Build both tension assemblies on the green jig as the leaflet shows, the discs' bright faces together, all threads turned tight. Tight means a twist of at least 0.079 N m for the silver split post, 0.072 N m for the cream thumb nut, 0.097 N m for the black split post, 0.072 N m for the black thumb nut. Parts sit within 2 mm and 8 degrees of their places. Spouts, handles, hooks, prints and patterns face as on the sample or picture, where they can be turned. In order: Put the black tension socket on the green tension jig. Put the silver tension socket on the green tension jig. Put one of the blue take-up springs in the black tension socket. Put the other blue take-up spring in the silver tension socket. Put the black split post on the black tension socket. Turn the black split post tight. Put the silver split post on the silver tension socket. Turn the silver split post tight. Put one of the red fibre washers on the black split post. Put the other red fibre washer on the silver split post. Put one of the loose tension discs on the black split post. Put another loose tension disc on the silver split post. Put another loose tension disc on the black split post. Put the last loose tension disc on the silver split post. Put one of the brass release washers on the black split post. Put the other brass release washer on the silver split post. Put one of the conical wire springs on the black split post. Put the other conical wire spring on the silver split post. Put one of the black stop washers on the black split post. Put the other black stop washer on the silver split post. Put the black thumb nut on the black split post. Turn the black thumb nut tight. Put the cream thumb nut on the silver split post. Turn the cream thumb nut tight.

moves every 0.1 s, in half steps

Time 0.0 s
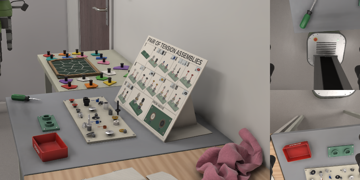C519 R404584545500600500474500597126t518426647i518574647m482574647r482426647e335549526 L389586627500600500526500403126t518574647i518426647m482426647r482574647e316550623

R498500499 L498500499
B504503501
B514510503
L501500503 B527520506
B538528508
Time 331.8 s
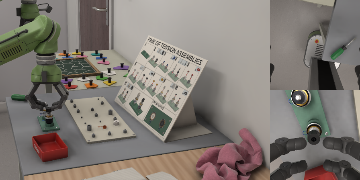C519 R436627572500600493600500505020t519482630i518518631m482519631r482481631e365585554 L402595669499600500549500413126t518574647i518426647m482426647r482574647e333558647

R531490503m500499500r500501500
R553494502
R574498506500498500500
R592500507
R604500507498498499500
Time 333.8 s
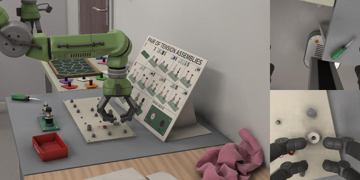C519 R491639576500600493600500509020t519482630i518518631m482518631r482482631e415569564 L402595669499600500549500413126t518574647i518426647m482426647r482574647e333558647

R497508498
R498510499
R497508501
R497506501
hold
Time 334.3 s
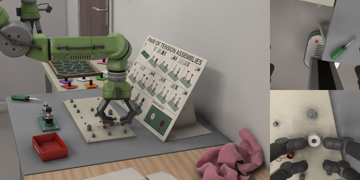C519 R490641576500600493600500509020t519482630i518518631m482518631r482482631e415569564 L402595668499600500549500413126t518574647i518426647m482426647r482574647e333558647

hold
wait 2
Rt500502500i500497500m500497500r500503500
Rt500504500i500495500m500495500r500505500
Rt500504500i500495500m500495500r500505500
Rt500504500i500495500m500495500r500505500
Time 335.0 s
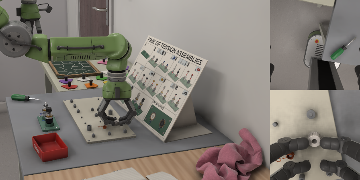C519 R491641576501600493600500509013t519485630i518514631m482514631r482486631e415569564 L402595668499600500549500413126t518574647i518426647m482426647r482574647e333558647

Rt500500501i500498500m500495500r500505500
Rt500498500i500500499m500495500r500505500
R498500499i500500499m500495500r500505500
Rm500495500r500505500
Rt500501500i500499500m500499500r500501500
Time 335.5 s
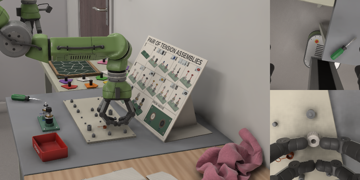C519 R491641576500600493600500509014t519484631i518514631m482507631r482493631e415568564 L402595668499600500549500413126t518574647i518426647m482426647r482574647e333558647

Rt500504499i500495499m500497498r500503498
Rt500504500i500498500m500497499r500503500
Rt500502499i500499499m500498499r500502499
Rt500504498i500495497m500495497r500505497
Ri500494496m500494496
Rt500505498i500493497m500493497r500506497
Ri500492496m500493497r500506497
Rt500506497i500491495m500492496r500507496
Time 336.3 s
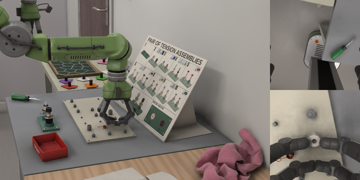C519 R491641576501600493600500509012t519486631i518514631m482505631r482494630e415568564 L402595668499600500549500413126t518574647i518426647m482426647r482574647e333558647

R497496501i500490495m500492495r500508495
R497492501500498500500
R493484500500492500500
R487476502500482500500
R478466505501470503500
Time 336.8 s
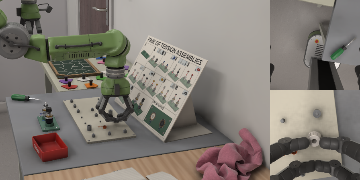C519 R489637576501600494598500518012t519486631i518514631m482505630r482494630e413570564 L402595668499600500549500413126t518574647i518426647m482426647r482574647e333558647

R471458508501458503500
R464456509502446504500
R459458510501436506500
R457462513501432506500
R455468512501430506500
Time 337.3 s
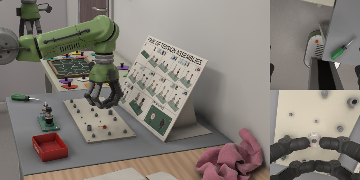C519 R479627579501600496575502566012t519486631i518514631m482505630r482494630e406574563 L402595668499600500549500413126t518574647i518426647m482426647r482574647e333558647

R455478512501428506500
R455486512502428504500
R455494512502430504500
R455496512502430504500
R456498511502430504500
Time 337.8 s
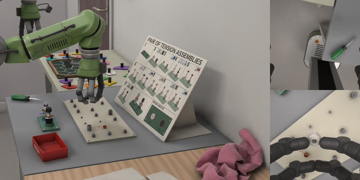C519 R468624583500600498521502598012t519486631i518514631m482505630r482494630e396577563 L402595669499600500549500413126t518574647i518426647m482426647r482574647e333558647

R455500512502430504500
R455500512503430502500
R455500512503430502500
R456500511503430502500
R456500511503428502500
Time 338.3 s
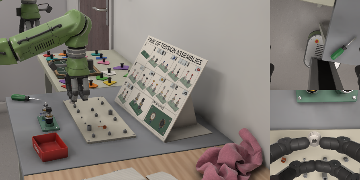C519 R457624586499600500458499591012t519486631i518514631m482505630r482494630e387579561 L402595669499600500549500413126t518574647i518426647m482426647r482574647e333558647

R455498512504430500500
R455498512504430500500
R454500510504430500500
R456500511503430499500
R456500511503430499500
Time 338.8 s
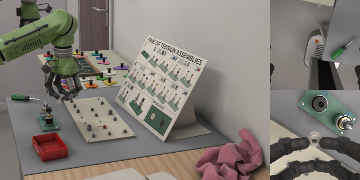C519 R445624589499600503412498548012t519486631i518514631m482505630r482494630e378580559 L402595669499600500549500413126t518574647i518426647m482426647r482574647e333558647

R455500512504430500500
R455500512506430499500
R456498511504430498500
R456498511504430498500
R459500510504434498500
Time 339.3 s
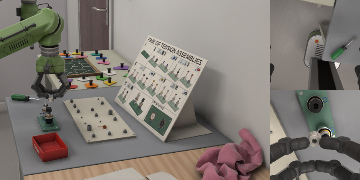C519 R434624592498600505401498486012t519486631i518514631m482505630r482494630e369579556 L402595669499600500549500413126t518574647i518426647m482426647r482574647e333558647

R464500509504444498500
R472500507503456499500
R481500505503470499500
R486500503503482499500
R493500500502492501500
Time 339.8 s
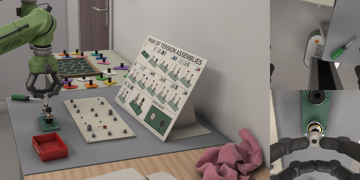C519 R429624594497600506409500458012t519486631i518514631m482505630r482494630e365579554 L402595669499600500549500413126t518574647i518426647m482426647r482574647e333558647

hold
R498498499500500500500
hold
hold
R498502499
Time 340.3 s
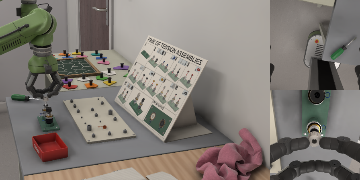C519 R428624594497600506410500457012t519486631i518514631m482505630r482494630e365579554 L402595669499600500549500413126t518574647i518426647m482426647r482574647e333558647

R498504499
hold
R500502500
R500504500
R497504501
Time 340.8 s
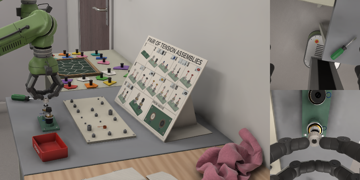C519 R429626594497600506410500457012t519486631i518514631m482505630r482494630e365579554 L402595669499600500549500413126t518574647i518426647m482426647r482574647e333558647

R496504500
R498506499
R498506499
R498506499
R498504499
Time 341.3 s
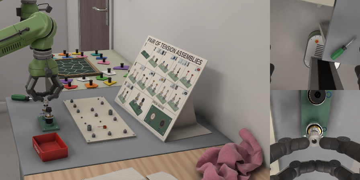C519 R428627594497600506410500457012t519486631i518514631m482505630r482494630e364579554 L402595669500600500549500413126t518574647i518426647m482426647r482574647e333558647

R498504499
hold
hold
R500502500500512500500t500508496i500489494m500490494r500510495
R502502501500526500500i500488494m500489494r500511494
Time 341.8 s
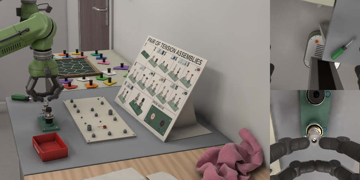C519 R429627594497600506408500462011t519486631i518513631m482505630r482494630e364580554 L402595669500600500549500413126t518574647i518426647m482426647r482574647e333558647

R506502501500550500500
R509502501500572500500
R512502500500590500500
R514502497502600501500
R513502494502606501500
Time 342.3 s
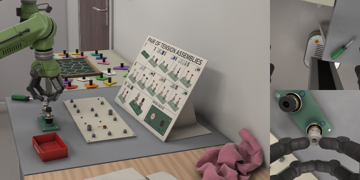C519 R432627595502600507403500523011t519486631i518513631m482505631r482494630e365582554 L402595669500600500549500413126t518574647i518426647m482426647r482574647e333558647

R512502491500606500500
R511502490500606500500
R510502487500606500500
R507502485500606500500
R503502483501606498500
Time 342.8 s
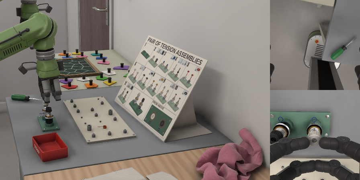C519 R435628592506600503462500593011t519486631i518513631m482505631r482494630e365583554 L402595669500600500549500413126t518574647i518426647m482426647r482574647e333558647

R500502484501606498500
R499502483500606500500
R496504483500598500500
R494504487500586500500
R494502491500564500500
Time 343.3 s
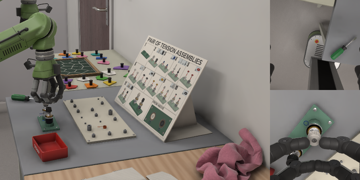C519 R435628588507600497552499585011t519486631i518513631m482505631r482494630e365585554 L402595669500600500549500413126t518574647i518426647m482426647r482574647e333558647

R494502494500542500500
R498502496500520500500
hold
hold
R498500499
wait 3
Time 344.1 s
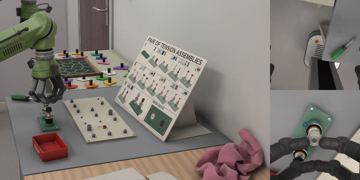C519 R434628587506600496563500578011t519486631i518513631m482505631r482494630e365585554 L402595669500600500549500413126t518574647i518426647m482426647r482574647e333558647

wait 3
Rm500490494r500510494
Rm500491494r500509494
Rt500504498i500494497m500497497r500503497
R498502499500498500500t500499500i500499500m500502500r500498500
R499502502500488500500i500501500m500503500r500497500
R501502503500478500500t500498500i500502500m500504500r500496500
R501500506498456499500t500497500i500503500m500504500r500496500
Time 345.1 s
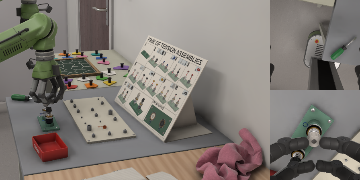C519 R435628588506600496553500585013t519485631i518514631m482509630r482491630e365585554 L402595669499600500549500413126t518574647i518426647m482426647r482574647e333558647

R502500508499430497500t500496500i500504500m500504500r500496500
R502500513500408500500t500496500i500505500m500510500r500491500
R501498514500396500500t500499499i500503499
R498498515500390500500i500501499m500506500
R493500515500390500500
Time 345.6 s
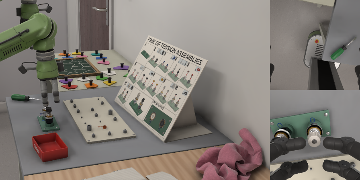C519 R435628592507600502469500595021t519481630i518518630m482518630r482482630e365584554 L402595669499600500549500413126t518574647i518426647m482426647r482574647e333558647

R490498513500390500500i500499500
R487498513500390500500
R485498509500388500500m500499500r500501500
R484500507500388500500
R483498504502390501500
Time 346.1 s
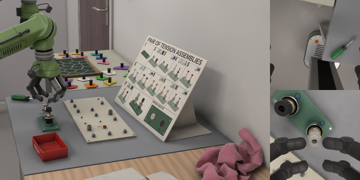C519 R432628594503600506406500535020t519482630i518518630m482518630r482482630e365582554 L402595669499600500549500413126t518574647i518426647m482426647r482574647e333558647

R481500500500390500500
R483498497501390498500
R483500494500390500500
R484498492500390500500
R486498489500388500500
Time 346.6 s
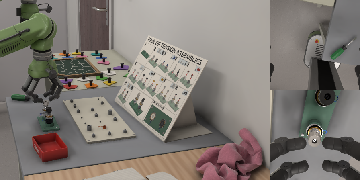C519 R427628593495600505426500433020t519482630i518518630m482518630r482482630e364579554 L402595669499600500549500413126t518574647i518426647m482426647r482574647e333558647

R488500485500388500500
R491500485500390500500
R495498485500394500500
R498498485500400500500
R498500487500420500500
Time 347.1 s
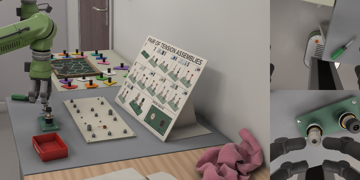C519 R426628590493600499504500400020t519482630i518518630m482518630r482482630e364575553 L402595669499600500549500413126t518574647i518426647m482426647r482574647e333558647

R499500490500446500500
R499500494500470500500
hold
hold
hold
Rt499505500i500495500m500495500r500504500
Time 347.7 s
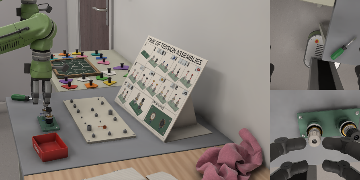C519 R426628589493600497529500404020t519482630i518517630m482518630r482482630e363574553 L402595669500600500549500413126t518574647i518426647m482426647r482574647e333558647

R498498499500502500500
R498498499500504500500m500495500r500504500
Rt500503500i500495500m500495500r500504500
R498500499501504498500t500498500i500501500m500495500r500504500
R497500501501504498500i500501500m500495500r500504501
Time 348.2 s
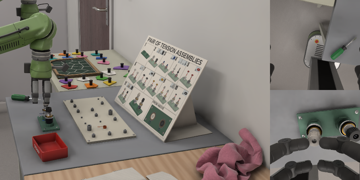C519 R426628589493600498527500404012t518485631i518513631m482510631r482488630e363574553 L402595669500600500549500413126t518574647i518426647m482426647r482574647e333558647

R497500501500506500500i500501500m500495500r500504501
R499498502500510500500m500495500r500505500
R499500502500518500500r500505500
R498500503500530500500t500503500i500497499m500498499r500502499
R498498508500554500500t500506498i500493496m500494496r500506496
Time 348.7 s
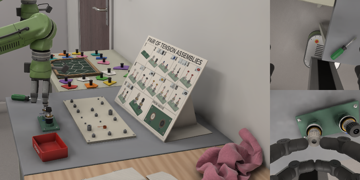C519 R426628589493600499513500401014t518484630i518514631m482506631r482492631e363575553 L402595669500600500549500413126t518574647i518426647m482426647r482574647e333558647

R498498511500578500500t500506500i500495499m500498499r500504499
R501500514500596500500t500502500i500497499m500497499r500503499
R503500514500604500500t500504498i500493497m500494497r500507497
R506502513500608500500t500507495i500489493m500490493r500510493
R510502511500610500500i500488493m500489493r500511493
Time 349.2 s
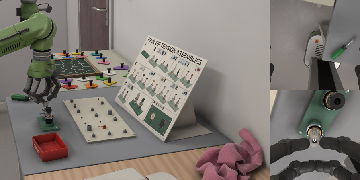C519 R427628593495600505428500431012t518486631i518514631m482505630r482494631e364578553 L402595669500600500549500413126t518574647i518426647m482426647r482574647e333558647

R511500509500610500500t501508495i500487493m500489493r500511493
R513500506502610501500
R514500504500610500500
R514500499500610500500m500489494
R514500497501610498500
